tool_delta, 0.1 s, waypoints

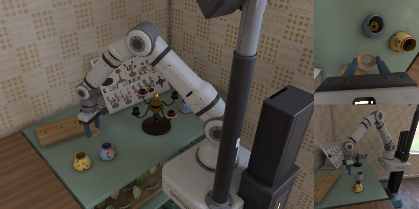R -297 849 1033, -1 100 0, -45 0 -89, 56. Base. Camera 928, 0 56 83, 100 1 0

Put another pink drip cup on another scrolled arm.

R544450453500501514498 B501500500
